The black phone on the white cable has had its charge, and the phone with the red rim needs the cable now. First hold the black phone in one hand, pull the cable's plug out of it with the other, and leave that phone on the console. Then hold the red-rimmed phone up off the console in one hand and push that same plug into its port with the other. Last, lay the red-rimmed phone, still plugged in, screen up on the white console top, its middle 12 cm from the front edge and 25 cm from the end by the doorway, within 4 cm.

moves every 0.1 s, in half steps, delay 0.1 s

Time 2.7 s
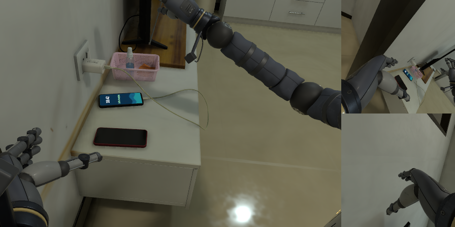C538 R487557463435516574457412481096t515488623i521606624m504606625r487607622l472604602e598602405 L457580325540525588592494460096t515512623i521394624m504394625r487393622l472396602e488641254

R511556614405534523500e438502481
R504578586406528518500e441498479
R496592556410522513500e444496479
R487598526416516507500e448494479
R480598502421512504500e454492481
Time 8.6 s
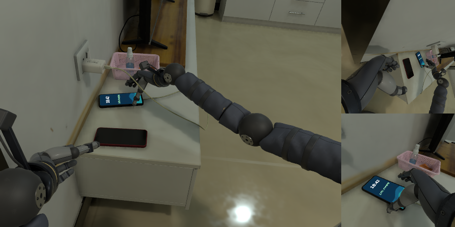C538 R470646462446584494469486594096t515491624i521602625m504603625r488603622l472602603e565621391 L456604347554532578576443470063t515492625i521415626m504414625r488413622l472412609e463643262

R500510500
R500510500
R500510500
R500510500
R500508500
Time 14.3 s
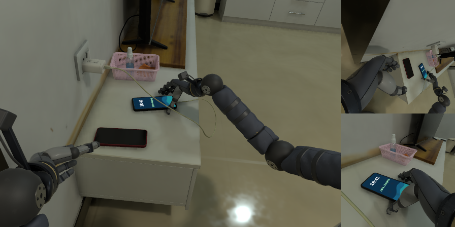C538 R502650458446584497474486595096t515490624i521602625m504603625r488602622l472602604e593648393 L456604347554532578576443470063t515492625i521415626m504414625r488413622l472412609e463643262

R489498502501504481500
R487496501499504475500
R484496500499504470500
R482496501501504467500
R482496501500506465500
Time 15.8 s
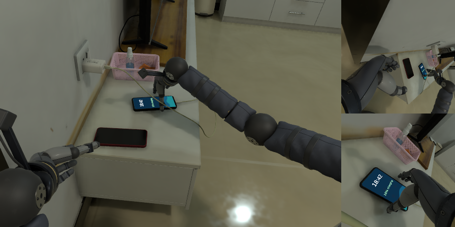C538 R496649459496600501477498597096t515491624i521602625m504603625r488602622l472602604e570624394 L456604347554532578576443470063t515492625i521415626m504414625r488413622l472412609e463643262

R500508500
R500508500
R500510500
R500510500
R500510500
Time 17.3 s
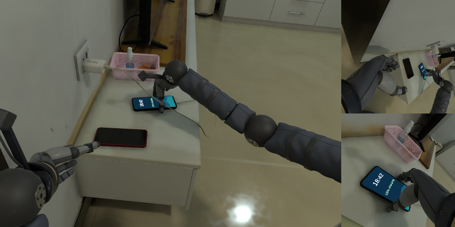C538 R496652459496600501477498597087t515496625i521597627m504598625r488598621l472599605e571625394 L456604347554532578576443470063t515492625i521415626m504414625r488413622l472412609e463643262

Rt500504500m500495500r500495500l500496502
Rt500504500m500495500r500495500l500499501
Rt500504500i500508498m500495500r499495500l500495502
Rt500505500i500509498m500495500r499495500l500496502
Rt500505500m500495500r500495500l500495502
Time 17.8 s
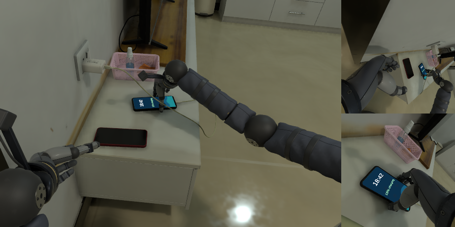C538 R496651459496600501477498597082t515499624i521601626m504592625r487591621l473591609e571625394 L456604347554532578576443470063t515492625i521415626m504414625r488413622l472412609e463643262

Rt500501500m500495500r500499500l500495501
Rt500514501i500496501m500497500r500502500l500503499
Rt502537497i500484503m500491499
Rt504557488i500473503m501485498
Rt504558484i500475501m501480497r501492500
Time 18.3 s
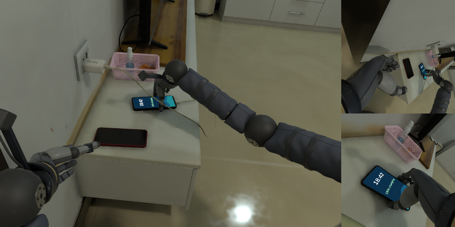C538 R496651459496600501477498597073t515505625i521593628m504592625r487593621l473594608e571625394 L456604347554532578576443470063t515492625i521415626m504414625r488413622l472412609e463643262

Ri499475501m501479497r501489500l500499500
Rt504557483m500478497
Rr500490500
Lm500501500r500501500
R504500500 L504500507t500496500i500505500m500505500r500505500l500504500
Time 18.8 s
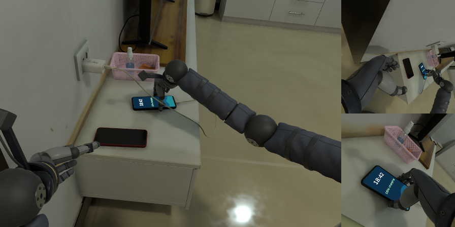C538 R496651459495600501477498597073t516504625i520593628m503591625r487590621l473593608e571625394 L456604347554532578576443470063t515492625i521415626m504414625r488414622l472412609e463643262

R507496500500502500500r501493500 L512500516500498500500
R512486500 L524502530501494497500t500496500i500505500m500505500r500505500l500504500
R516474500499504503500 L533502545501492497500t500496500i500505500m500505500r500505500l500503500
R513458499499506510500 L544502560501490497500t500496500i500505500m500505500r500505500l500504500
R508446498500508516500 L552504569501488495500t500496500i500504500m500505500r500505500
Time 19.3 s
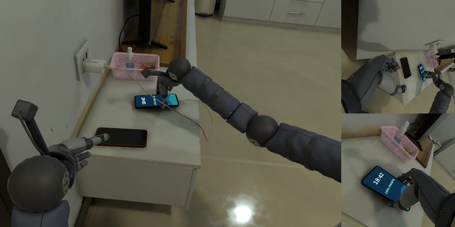C538 R499645459490600501481497598016t517543618i520572629m504576623r488585621l473593608e573626396 L464604360550530581577441475047t515486625i521424626m504423625r488423622l473420610e464644270

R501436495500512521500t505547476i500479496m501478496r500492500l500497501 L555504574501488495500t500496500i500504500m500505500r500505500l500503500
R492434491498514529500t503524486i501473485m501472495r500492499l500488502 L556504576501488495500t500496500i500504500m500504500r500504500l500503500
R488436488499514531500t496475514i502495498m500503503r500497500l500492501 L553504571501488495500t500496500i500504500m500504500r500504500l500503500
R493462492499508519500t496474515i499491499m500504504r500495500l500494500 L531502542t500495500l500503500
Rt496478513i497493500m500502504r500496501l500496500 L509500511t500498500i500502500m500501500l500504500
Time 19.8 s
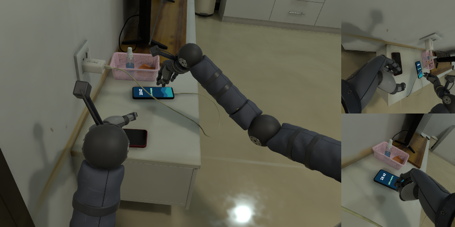C538 R497631457471596502491495599003t516544621i522560626m504564624r488578621l473583609e574626396 L476605376544527586576438481036t515480625i521429626m504429625r488428622l473424610e469644285

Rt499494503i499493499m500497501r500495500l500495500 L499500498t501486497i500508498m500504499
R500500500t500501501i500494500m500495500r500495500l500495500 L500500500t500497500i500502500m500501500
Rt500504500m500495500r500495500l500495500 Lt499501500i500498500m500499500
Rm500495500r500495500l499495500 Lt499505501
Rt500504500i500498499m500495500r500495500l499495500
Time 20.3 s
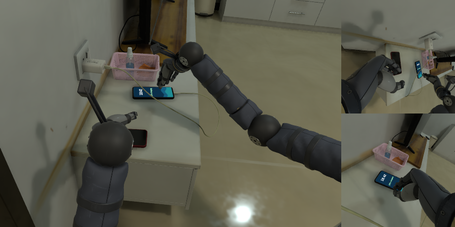C538 R497631457471596502491495600000t515540625i521552626m504556626r488569622l473575609e574626396 L476605376544527586576438481031t515476624i521430625m504429625r488429622l473426610e469644285

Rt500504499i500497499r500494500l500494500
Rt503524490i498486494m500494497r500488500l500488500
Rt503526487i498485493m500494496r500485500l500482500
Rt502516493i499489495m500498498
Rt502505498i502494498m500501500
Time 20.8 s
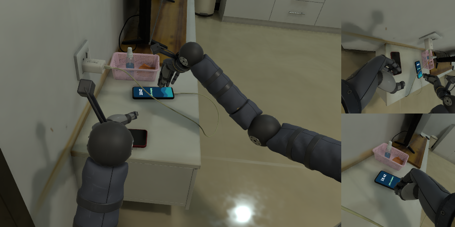C538 R497631457471596502491495600000t513545623i519553626m504552624r488552622l472554609e574626396 L476605376544527586576438481032t515477624i521430625m504429625r488429622l473426610e469644285

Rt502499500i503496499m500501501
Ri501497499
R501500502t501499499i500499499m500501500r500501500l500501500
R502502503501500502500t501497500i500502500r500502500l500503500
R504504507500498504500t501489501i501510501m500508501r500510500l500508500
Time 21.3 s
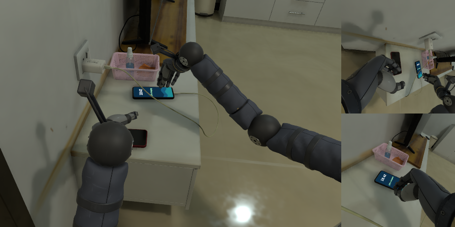C538 R497631458470595503491495599000t514542623i521553626m504554625r488552622l472554609e574626396 L476605376544527586576438481032t515477624i521430625m504429625r488429622l473426610e469644285

R504506511500496504500t500488501i501511500m500509501r500507500l500510500
R505506513501496506500t500490501i500510500m500508501r500510500l500508500
R505506513t500493500i499507500m500506500r500508500l500506500
R505506513500498504500t500494500i499506500m500506500r500509500l500507500
R505504513501498506500t500495500i500505500m500506500l500506500
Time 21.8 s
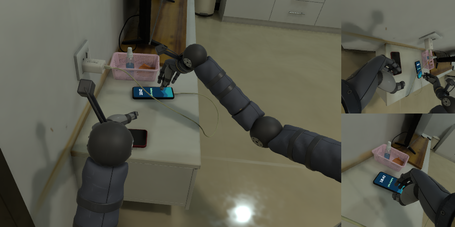C538 R498632461466594502489494599024t514527624i521567626m504566626r488566622l473567609e577628397 L476605376544527586576438481032t515477624i521430625m504429625r488429622l473427610e469644285

R505506513501496506500t501494500i500505499m500506499r500506500l500507500
R505506513501496506500i500504500m500505500r500505500
R505506513t500493500i500506500m500507500r500507500l500507500
R505506513500498504500t500496500m500505500l500504500
R505506513501496506500t500493501i500507500m500507500r500507500l500507500
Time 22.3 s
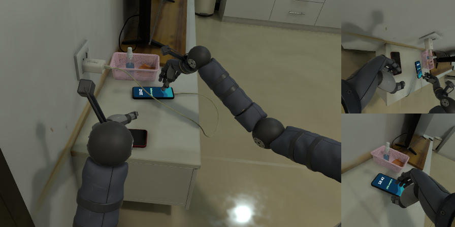C538 R499634465460592502486492599042t515518624i521576626m504576625r488577622l473578609e579630398 L476605376544527586576438481032t515477624i521430625m504429625r488429622l473427610e469644285

R505508513501496506500t500497500i500504500m500504500r500504500
R504506511t500493500i500507500m500506500r500506500l500507500
R504506511500498504500t500497500i500503500r500503500l500505500
R505506513501496506500t500493500i500506500m500506500r500506500l500506500
R506508515501496506500i500502500r500503500l500503500
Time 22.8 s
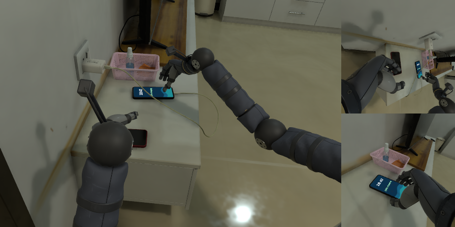C538 R500636468456590501484491598057t515511625i521583626m504583625r488583622l472587609e582632398 L476605376544527586576438481032t515477624i521430625m504429625r488429622l473427610e469644285

R505506513501498506500t500492500i500507500m500507500r500507500l500505499
R505506513501498506500i500504500m500504500r500503500
R505504513t500493500i500508500m500507500r500508500l500506498
R504506511502496503500t500495500m500503500r500504500l500503499
R504506511501496506500t500492500i499509500m500508500r500509500l500506497
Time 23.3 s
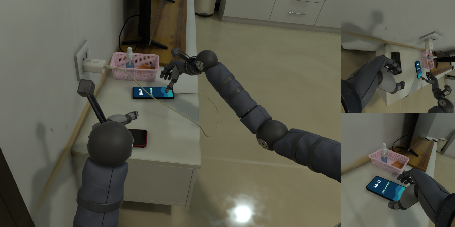C538 R501637472452588501481489598076t515501625i522593626m504592625r488593622l473594607e584633399 L476605376544527586576438481032t515477624i521430625m504429625r488429622l473427610e469644285

R505508513501498506500m500502500r500504500l500503499
R505506513500498504500t500492500i500507500m500509500r500509500l499507497
R505506513500496504500l499506497
R505506513501496506500
R504508511501498506500i500501500
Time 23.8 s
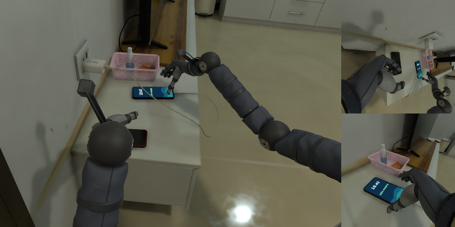C538 R502639475447585500479487597096t515491624i521602625m504602626r487603622l472600605e586634399 L476605376544527586576438481032t515477624i521430625m504429625r488429622l473427610e469644285

R501518509
R494528506501498502500
R490536503
R492538502
R496532500
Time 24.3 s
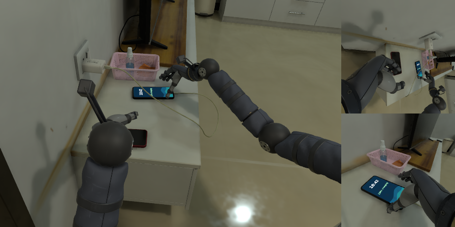C538 R501647477446584500478486597096t515491624i521603625m504602625r487603622l472600605e586636398 L476605376544527586576438481032t515477624i521430625m504429625r488429622l473427610e469644285

R500522500
R500510500
hold
hold
Rt500506500i500497500m500495500r500496500l500495502
Rt500513500i500490500m500489500r500489500
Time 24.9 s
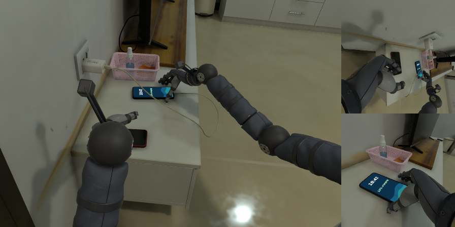C538 R501650477446584500478486597096t515491624i521602625m504602625r487603622l472600605e586637398 L476605376544527586576438481032t515477624i521430625m504429625r488429622l473427610e469644285

Ri500489500m500488500r500489500l500495502
Rt500508501i500497500m500499500r500494500
Rt501526500i500488501m500495500r500496500l499499500
Rt501528499i499487501m500494500
Rt502537494i499482499m501489499r500495500
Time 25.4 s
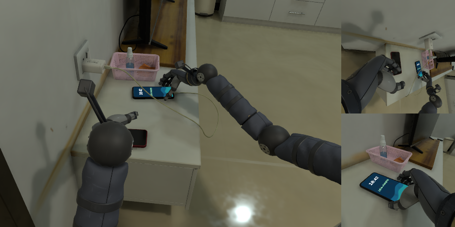C538 R501650477446584500478486597067t516508625i521586626m504593626r487594622l473589609e586637398 L476605376544527586576438481032t515477624i521430625m504429625r488429622l473427610e469644285

Rt501535493i500488499r501494500l499500500
Rt499532493i500490498m500483499r501495500
Rt496520496i500500499m500484499r501496501
Rt493511498i500506500m501486499r501496501l501500500
Rt493507499i500509501m501487500r502497501
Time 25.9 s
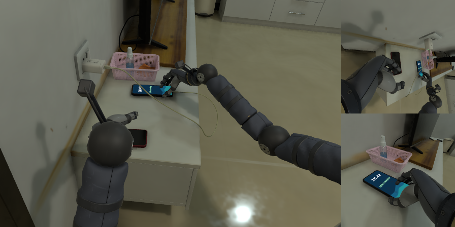C538 R501650477446584500478486596055t520513625i520572625m503595626r486597621l472590609e586637398 L476605376544527586576438481032t515477624i521430625m504429625r488429622l473427610e469644285

Rr502498500
R500502496t496508499i500504500m500489499r501499500
R503502485498496501500t498507499i500503500m500490499
R507502473498492501500t499505500i500504500m500491500
R510500462497490499500t501504500m500492500l499500500
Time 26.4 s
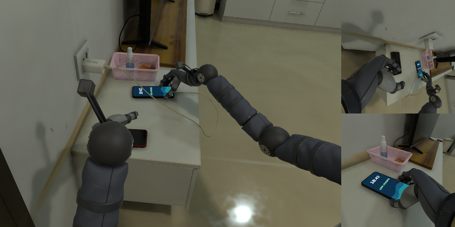C538 R502650474446584499476485596063t515509624i520581626m504593626r488597622l473590609e588640397 L476605376544527586576438481032t515477624i521430625m504429625r488429622l473427610e469644285

R510500454497488499500t501504500i500503500m500493500
R511500452498488501500t501504500
R512500453500488500500t501503500
R509500460499490498500i500501500
R507500468497492499500t500503500
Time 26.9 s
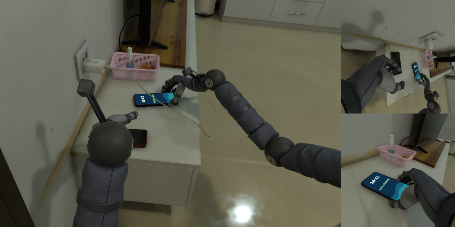C538 R505649462446584494467485593065t516508625i521584626m504592626r488596622l473589609e594647394 L476605376544527586576438481032t515477624i521430625m504429625r488429622l473427610e469644285

Rt500503500
R501500495498498501500t500502500m500496500
Rt500501500m500499500l500501500
Rt500499500i500501500m500501500r500501500
Rt500498500i500502500m500503500r500503500l500502499
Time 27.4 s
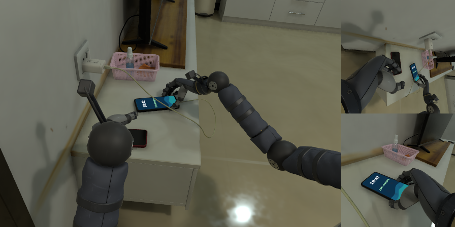C538 R505649459446584492464486592066t516507625i521585626m504591626r488596622l473590609e596649394 L476605376544527586576438481032t515477624i521430625m504429625r488429622l473427610e469644285

Rt500497500i500504500m500504500r500504500l500503499
Rt500494500i500506500m500506500r500505500l500504498
Rt500487500i500515500m500515500r500508500l499510496
Rt500488499i500511500m500512499
Ri500508499m500505499
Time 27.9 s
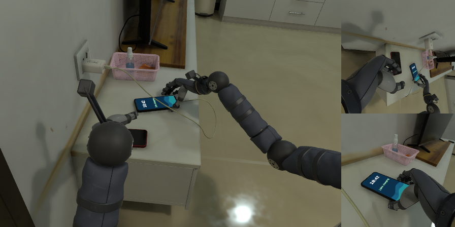C538 R505650459446584492464486592091t516496625i521599626m504604626r488605622l473596606e595648394 L476605376544527586576438481032t515477624i521430625m504429625r488429622l473427610e469644285

Rm500497499r500499500l499504498
Rt499499500m500496500r500497500
Rl500502499
hold
hold
R496500500502502492500
